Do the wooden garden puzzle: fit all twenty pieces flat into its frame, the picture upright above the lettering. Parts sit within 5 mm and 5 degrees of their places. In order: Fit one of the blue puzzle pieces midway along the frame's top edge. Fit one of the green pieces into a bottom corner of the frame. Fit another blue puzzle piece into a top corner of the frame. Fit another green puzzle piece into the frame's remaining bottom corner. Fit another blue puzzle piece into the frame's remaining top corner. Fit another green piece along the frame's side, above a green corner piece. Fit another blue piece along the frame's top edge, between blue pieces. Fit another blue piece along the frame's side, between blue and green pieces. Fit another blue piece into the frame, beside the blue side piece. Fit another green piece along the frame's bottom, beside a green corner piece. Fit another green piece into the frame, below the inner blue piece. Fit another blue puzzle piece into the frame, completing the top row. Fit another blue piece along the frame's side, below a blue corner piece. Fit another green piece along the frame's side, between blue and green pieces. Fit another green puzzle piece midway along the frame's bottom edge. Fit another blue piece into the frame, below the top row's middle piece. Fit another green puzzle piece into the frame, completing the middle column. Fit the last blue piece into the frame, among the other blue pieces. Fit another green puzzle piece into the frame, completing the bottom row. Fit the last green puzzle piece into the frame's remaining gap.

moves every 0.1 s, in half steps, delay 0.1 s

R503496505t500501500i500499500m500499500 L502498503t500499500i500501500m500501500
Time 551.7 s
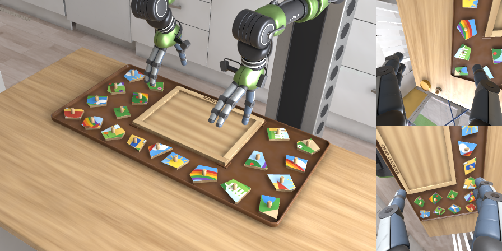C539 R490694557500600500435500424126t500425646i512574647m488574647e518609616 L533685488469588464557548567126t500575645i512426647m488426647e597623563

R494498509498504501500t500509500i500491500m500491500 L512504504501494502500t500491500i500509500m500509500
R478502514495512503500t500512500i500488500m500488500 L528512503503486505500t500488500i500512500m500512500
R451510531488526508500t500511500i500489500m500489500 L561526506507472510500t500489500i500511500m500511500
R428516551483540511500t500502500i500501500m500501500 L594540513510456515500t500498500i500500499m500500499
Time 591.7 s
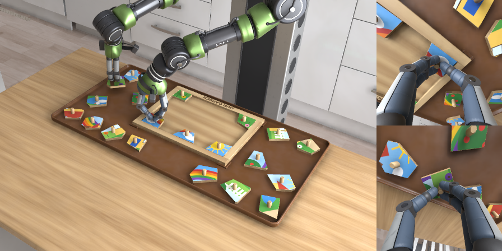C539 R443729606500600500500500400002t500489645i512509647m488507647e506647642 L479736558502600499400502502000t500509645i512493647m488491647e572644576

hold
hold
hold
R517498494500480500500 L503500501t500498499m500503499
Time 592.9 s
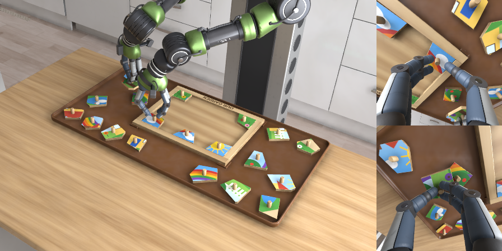C539 R461727598501600501571500430002t500489645i512509647m488507647e512645657 L480730556501600499400501501020t500519645i512482647m488482646e576645576

R580498465499400498500 L557482418500488500500
R579500463498400497500 L577494384500486500500
R580500465498400497500 L593498359500484500500m500501500
R580500465498400497500 L603498343500482500500
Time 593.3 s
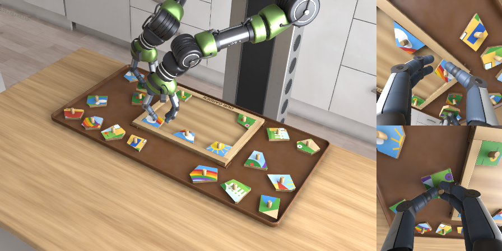C539 R473727592501600502597499477002t500489645i512509647m488507647e509643666 L490728541501600499400501493020t500519645i512482647m488481646e583646575

R578498466498400497500 L607498338500482500500
R578498466498400497500 L608498335501482502500
R577500465497400495500 L606500339500482500500
R572508468497404495500 L595504356500482500500
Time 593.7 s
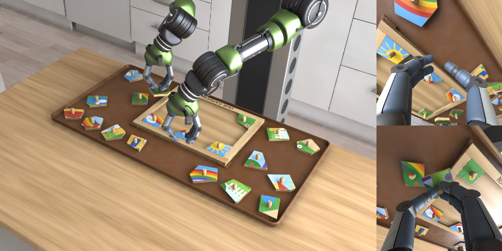C539 R485727587501600503595498530002t500489645i512509647m488507647e503641672 L507728516500600500401500484020t500519645i512482647m488482646e586646572

R566518469497414495500 L579510380498484501500
R552528478498434497500 L557520415498488501500
R538534485498454497500 L537528447497490499500
R523526492499474498500 L519524474499494498500
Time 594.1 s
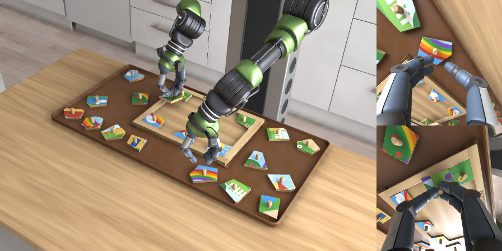C539 R494731583502600503575497566002t500489645i512509647m488507647e500641672 L517731500499600500403499476020t500519645i512482647m488482646e585646567

L510514489
hold
hold
hold
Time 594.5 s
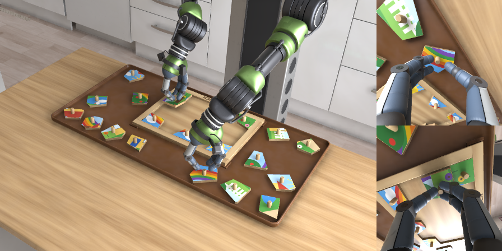C539 R495733582502600503572497570002t500489645i512509647m488507647e499641672 L518733498500600500403500475020t500519645i512482647m488482646e585645566

R501502502 L499512503t500496500i500504500m500504500
R501504502498498501500 L499524503i500505500
R501506502 L499530503t500496500i500505500m500504500
R501508502 L501526502t500496500i500505500m500504500
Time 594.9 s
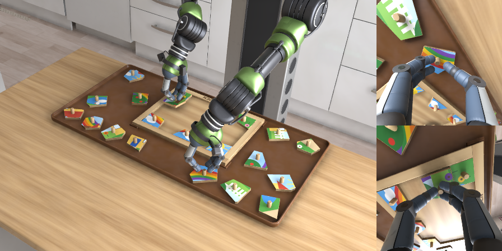C539 R495733582502600502571497570002t500489645i512509647m488507647e499641672 L518736498500600500403500475012t500515645i512486647m488486646e584645565

R501510502 Lt500496500i500505500m500504500
R501512502 Lt500496500i500505500m500505500
R501512502 Lt500496500i500505500m500505500
R501510502 Lt500496500i500506500m500505500
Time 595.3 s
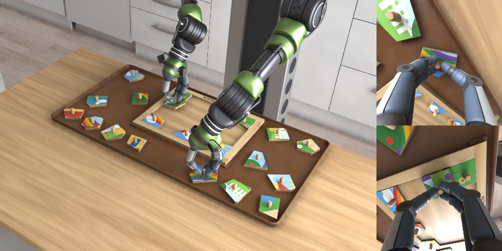C539 R495735582502600502571497570002t500489645i512509647m488507647e499642671 L518738498500600500403500475004t500511645i512491647m488490647e583645564

Lt500499499i500501499m500501499
R499504503 L501496502t500498499i500501499m500501499
R500502504 L501484502
L501466502t500497499i500503499m500503499
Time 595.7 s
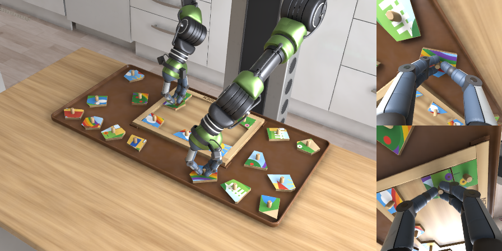C539 R495736582502600502571497570002t500489645i512509647m488507647e499642671 L518737498500600500403500475002t500510645i512492647m488491646e584645564

R500500504 L501446502
R499502503 L501436502
L500446500
L501468502
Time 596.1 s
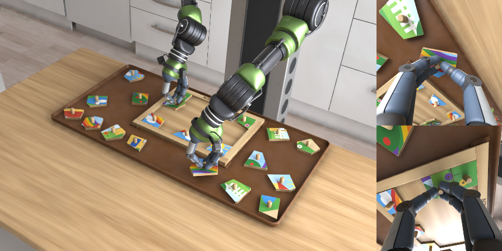C539 R495736583502600502571497570001t500489645i512508647m488507647e499642671 L518729498500600500403500475001t500510645i512493646m488491646e586646567

R501500502
hold
hold
hold
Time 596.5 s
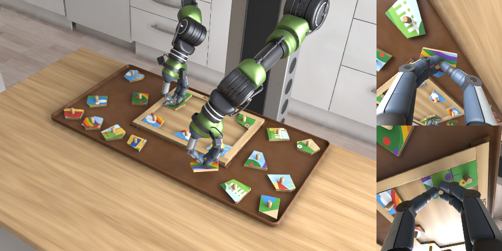C539 R495737583502600502571497570001t500489645i512508647m488507647e499642671 L518727498500600500403500475001t500510645i512493646m488491646e586646568

hold
hold
L499498503
hold
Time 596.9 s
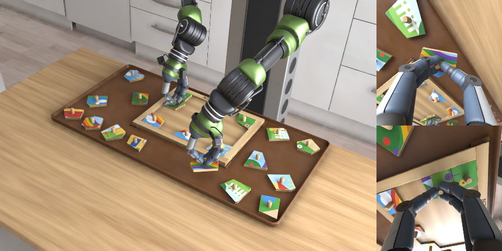C539 R495737583502600502571497570001t500489645i512508647m488507647e499642671 L518727499500600500403500475001t500510645i512493646m488491646e586646568

hold
hold
hold
L495498515500520500500
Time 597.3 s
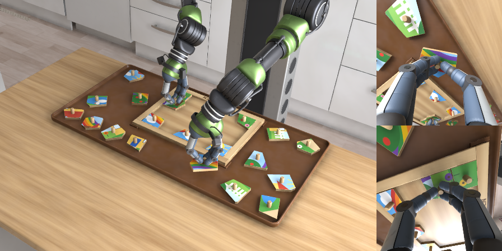C539 R495737583502600502571497570001t500489645i512508647m488507647e499642671 L518727499500600500403500475001t500510645i512493646m488491646e586646568

Rt500497500i500503500m500504500 L491498530500542500500
Rt500493500i500508500m500509500 L484498546498574501500
R501496502t500492500i500509500m500510500 L480498558499600503500
R501480502i500508500m500508500 L477498565499620503500
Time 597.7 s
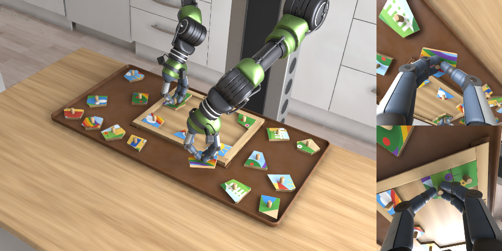C539 R495737583502600502571497570013t500484645i512514646m488514646e499642671 L516727504500600499400500506001t500510645i512493646m488491646e585646567

R499462503i500504500 L473498570501630502500
R492452503500502500500 L473500572501636502500
R483454506500506500500 L473498572501638502500
R470468510500508500500 L474498574501640502500
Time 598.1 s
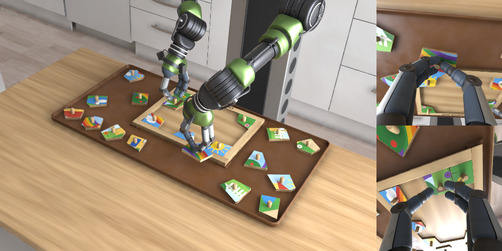C539 R494731583502600502572497570020t500481645i512518646m488518647e500641674 L512727515499600499428500570001t500510645i512493646m488491646e580644563

R462482511500512500500 L474498574501640502500
R452492514499512503500 L474498574500640500500
R448496515499514503500 L475498576500640500500
R444498517499516503500 L477498575500640500500
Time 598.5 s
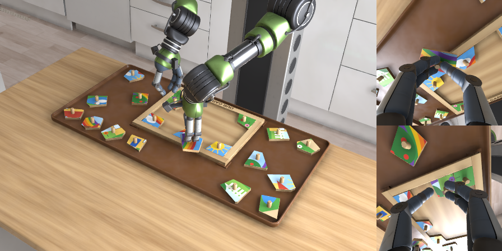C539 R487728585502600502576498565020t500481645i512518646m488518647e505640675 L507727526498600499496501600001t500510645i512493646m488491646e572642561

R442500516499516503500 L476498573500640500500
R440500517499516503500 L476498573497638499500
R440500517499516503500 L474498574497638499500
R442498516498516501500 L474498574497638499500
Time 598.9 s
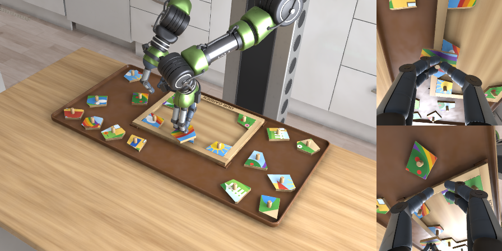C539 R478728587501600501581498558020t500481645i512518646m488518647e512640674 L503727537497600499566503575001t500510645i512493646m488491646e564639563

R442500516498516501500 L477500575497638499500
R446504516498514501500 L478506569497628499500
R452510514499514503500 L481516562497612499500
R462520511499512503500 L485526550497584499500
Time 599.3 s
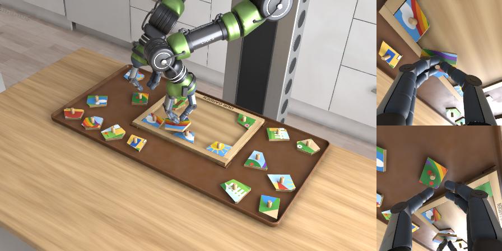C539 R469729589501600500586499551020t500481645i512518646m488518647e517641671 L499728548497600500599503515001t500510645i512493646m488491646e559639569

R472526508 L489532538498556501500
R482522505499506503500 L494526523498530501500
hold
R498504501
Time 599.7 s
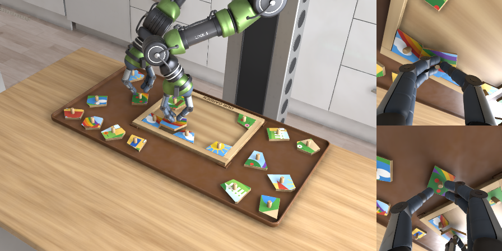C539 R465733590500600500588500548020t500481645i512518646m488518647e518642668 L497733553497600500599503490001t500510645i512493646m488491646e557638572

hold
R503500501500500500500
hold
hold
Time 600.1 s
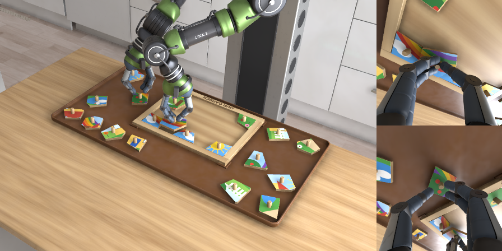C539 R465733590500600500588500548020t500481645i512518646m488518647e518642667 L497733553497600500599503490001t500510645i512493646m488491646e557638572

hold
hold
hold
hold
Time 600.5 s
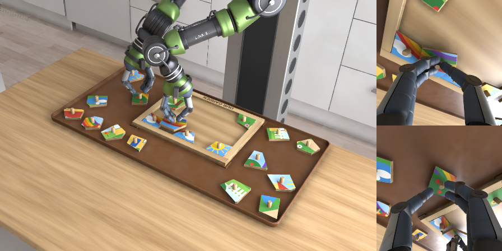C539 R465733590500600500588500548020t500481645i512518646m488518647e518642667 L497733553497600500599503490001t500510645i512493646m488491646e557638572

hold
hold
R503512501t500504500i500495500m500495500 L503500501
R504524502 L503502501500502500500
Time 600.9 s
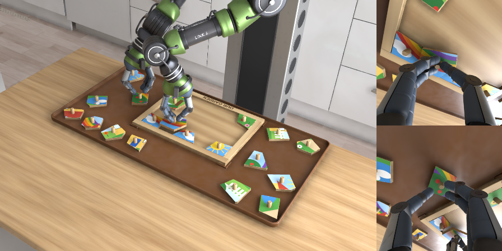C539 R465733590500600500588500548019t500481645i512517646m488517647e518642667 L497733553497600500599503490001t500510645i512493646m488491646e557638572

R504528502m500495500 L503504501
R504524502t500504500i500495500m500495500 L503506501
Rt500504500i500495500m500495500 L503510501
Ri500495500m500495500 L503512501
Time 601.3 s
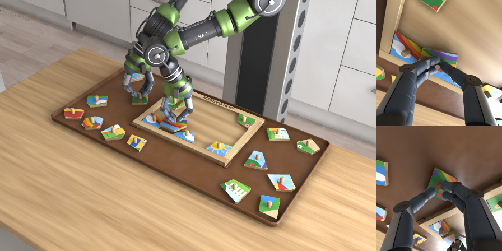C539 R465737590500600500588500548007t500486645i512511647m488511647e517642666 L497734553497600500599503489001t500510645i512493646m488491646e556638572

Rt500504500i500495500m500495500 L502512499
Rt500504501i500495500m500495500 L498510497
Rt500499500i500499500m500499500 L497506495
R500498500t500501499i500499499m500498499 L494504494
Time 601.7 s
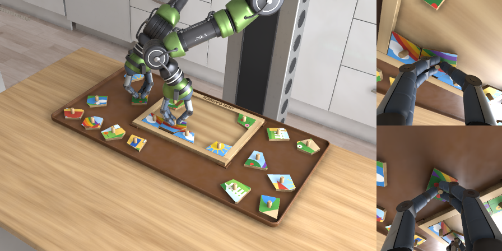C539 R465738590500600500588500548002t500489646i512508647m488508647e517642666 L497736552497600500599503489001t500510645i512493646m488491646e554637571

R501484502 L494502494
R501466502t500504499i500496499m500496499 L494500494
R503446501t500504499
R503436501 L501500497
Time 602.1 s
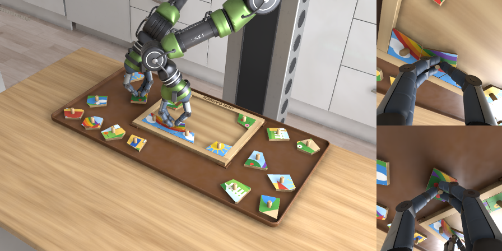C539 R465734590500600500588500548001t500489645i512507647m488507647e518642667 L496736551497600500599503489001t500510645i512493646m488491646e552635571

R503448501
R503468501
R503486501
hold
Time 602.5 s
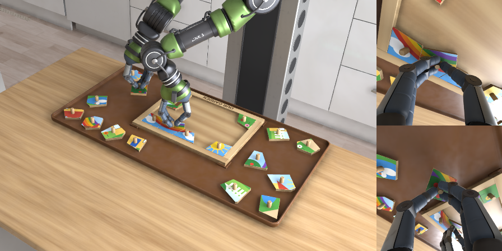C539 R465727590500600500588500548001t500489645i512507647m488506647e519641669 L496736551497600500599503489001t500510645i512493646m488491646e552635570

hold
hold
L503500501
Lt500500499i500499500m500499500
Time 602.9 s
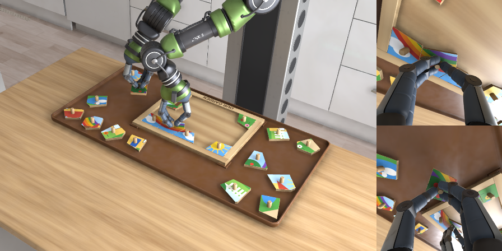C539 R465727590500600500588500548001t500489645i512507647m488506647e519641669 L496736551497600500599503489001t500510645i512493646m488491646e552635570

Lt500505500i500493500m500494500
Lt500509500i500490500m500491500
Lt500508501i500490500m500491500
Li500493500m500495500
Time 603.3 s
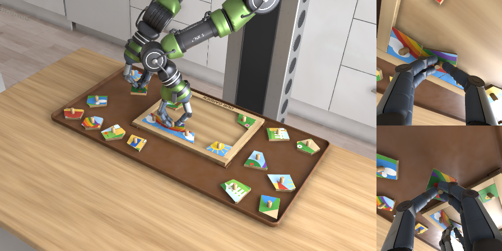C539 R465727590500600500588500548001t500489645i512507647m488506647e519641669 L496737551497600500599503489016t500517645i512485646m488484646e552635570

Li500497500
hold
hold
hold
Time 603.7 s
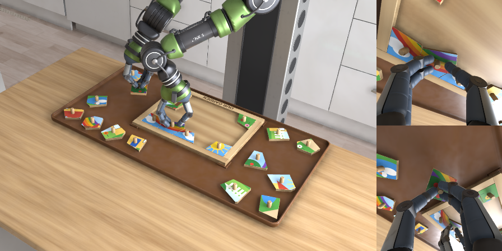C539 R465727590500600500588500548001t500489645i512507647m488506647e519641669 L496737551497600500599503489020t500519646i512482646m488482646e552635570

R503498501498502501500 L501496502
R509498496493520504500 L501480502
R516496492487542509500 L504462500
R522492486476572511500 L513452494
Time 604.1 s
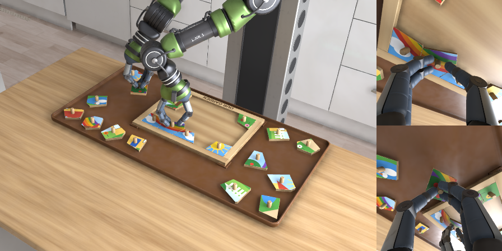C539 R466727590499600498592502540001t500489645i512507647m488506647e518640671 L495734551497600500599503489020t500519646i512482646m488482646e554636571

R525488484469594511500 L526454488
R526488478468616506500 L554468473500498500500
R526490474472632497500 L580482458500496500500
R528494470475642487500 L608492442501494497500
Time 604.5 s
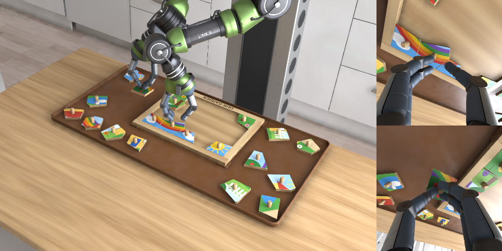C539 R469726587491598485599507485000t500489645i512507647m488506647e510641671 L502729548496600500599503490020t500519646i512482646m488482646e564641572

R530496473480648480500 L624498434501494497500
R533498474482648476500 L634498430501494497500
R533498474483648473500 L637500428499494498500
R533498474483648470500 L638498430499494498500
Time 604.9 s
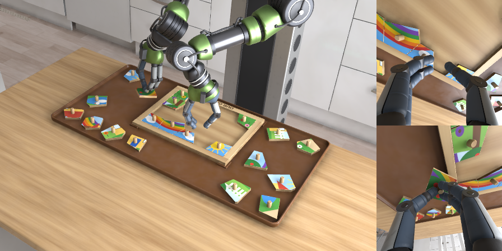C539 R474726582488597481558492419000t500489645i512507647m488506647e506645660 L521728537497600501600503493020t500519646i512482646m488482646e580645573

R531498475483648470500 L638498430498494497500
R531498475482646469500 L637498428
R530498473482646469500 L635500429498496497500
R530498473482646469500 L629504434498496497500
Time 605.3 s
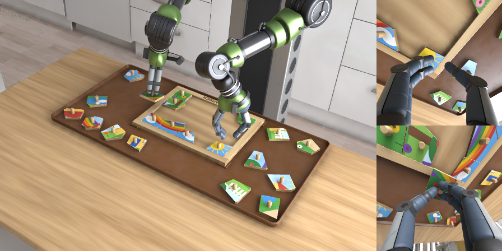C539 R479725578488597481482479404000t500489645i512507647m488506647e506646652 L543728526498600501600502496020t500519646i512482646m488482646e592647577

R530498473484648468500 L614510441498494497500
R530500473488648470500 L586520456
R530502473493648471500 L557528470
R529516474503636475500 L530526483499498498500
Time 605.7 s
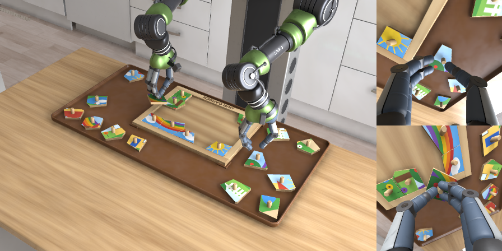C539 R483726574488598484416481448000t500489645i512507647m488506647e508646651 L558731518499600500600501498020t500519646i512482646m488482646e595647580

R525528477512620478500
R520536480517590482500
R515538483517562489500
R511528491512534492500
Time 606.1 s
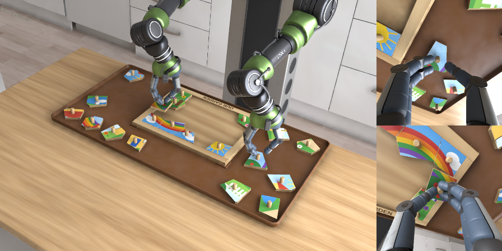C539 R487731571492600498400492500000t500489645i512507647m488506647e506647648 L560733517500600500600500499020t500519646i512482646m488482646e595647579

R507516496
R503506501502506499500
hold
hold
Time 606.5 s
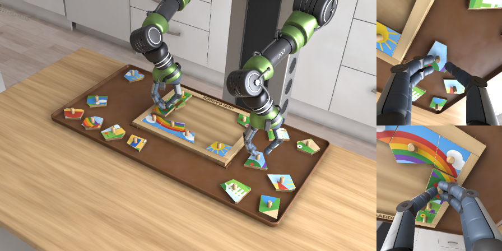C539 R487733570494600501400494507000t500489645i512507647m488506647e506647646 L560733517500600500600500499020t500519646i512482646m488482646e595647579

hold
R503500501 L501512502t500495500i500504500m500504500
R503502501498500501500 L501526502
R503504501 L502530503t500495500i500504500m500504500
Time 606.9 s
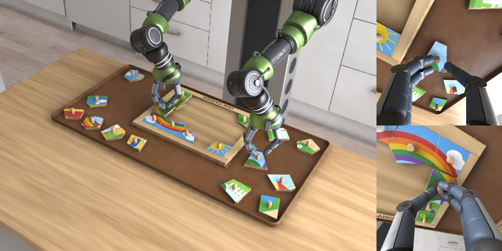C539 R488733570493600501400493507000t500489645i512507647m488506647e506647646 L560734517500600500600500499014t500516646i512484646m488484646e595647579

R503506501 L501526502t500495500i500505500m500504500
R503510501 Lt500495500m500504500
R500512500 Lt500495500i500505500m500504500
R500512500 Lt500494500i500505500m500505500
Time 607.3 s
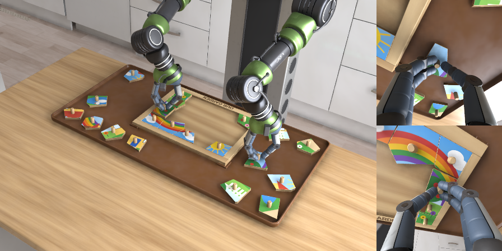C539 R488734570493600500400493507000t500489645i512507647m488506647e505647646 L560738517500600500600500499005t500510646i512489647m488489646e594647578

R498510501 L501500502t500499500i500505500m500505500
R497506502500502500500 Li500499500m500505500
L499498503t500498499i500502499m500503500
R496500500 L501484502t500494498i500503499m500502499
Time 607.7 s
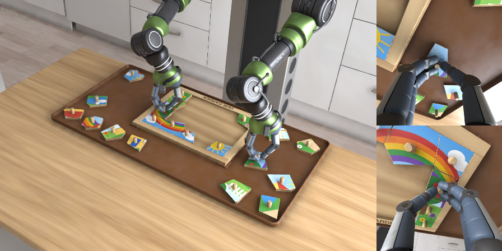C539 R487736570493600500401493507000t500489645i512507647m488506647e505647645 L560738517500600500600500499002t500510646i512490647m488492647e594647578

R497500502 L501466502i500504499m500501499
R497502502 L501446502
L502436503
L501448502
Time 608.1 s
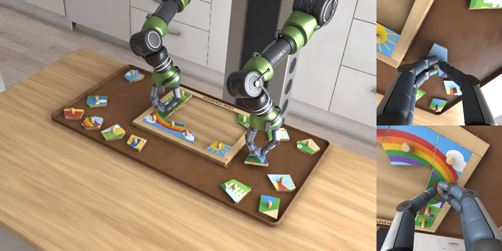C539 R487736570493600500401493508000t500489645i512506647m488506647e505647645 L560731517500600500600500499000t500508646i512490647m488491647e595647580

L501468502
hold
hold
hold
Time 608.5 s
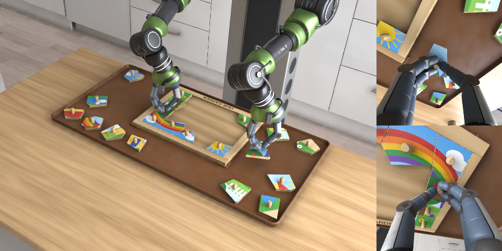C539 R487736570493600500401493508000t500489645i512506647m488506647e505647645 L560727517500600500600500499000t500508646i512490647m488491647e596647581

hold
Rt500502499i500499499m500499499 L483498514500516500500
Rt500498500i500504500m500504500 L464498528500534500500
Rt500494500i500510500m500510500 L443498544500552500500
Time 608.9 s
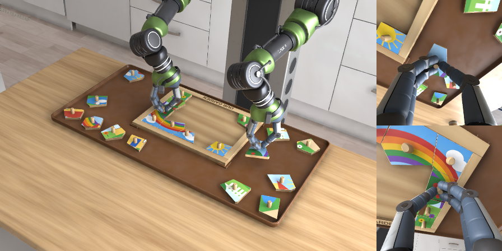C539 R487736570493600500401493508001t500488645i512507647m488507647e505647645 L558727519500600500600500493000t500508646i512490647m488491647e596647581

R500498500t500493500i500511500m500511500 L430500554500564500500
R501480502t500494500i500509500m500509500 L422500560502572499500
R499462503500498500500 L417500563503576501500
R490452507496488500500i500502500 L414498565503580501500
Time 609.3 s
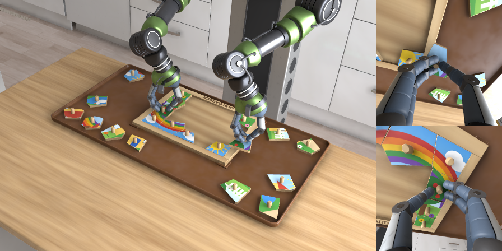C539 R487734570493600500401493508019t500481645i512517647m488517647e505647645 L546727527501600501590499457000t500508646i512490647m488491647e598647582

R474452512492472503500 L413498568502580503500
R445464521487448509500 L411498569502582503500
R416474528482426516500 L411498569504582502500
R390484536485408521500 L412498566503582501500
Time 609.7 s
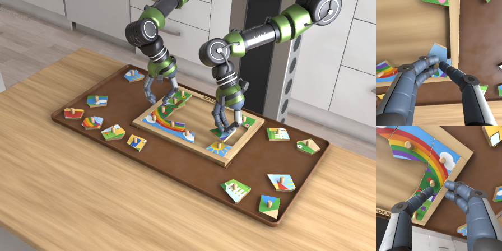C539 R480728572491599492402489486020t500481645i512518647m488518647e507647647 L532727537501600502564501423000t500508646i512490647m488491647e597647581

R373488539495396525500 L412500566503580501500
R364492540506392525500 L412500566502580503500
R360496541517388522500 L413500568502580503500
R359500539525388517500 L412498566505582504500
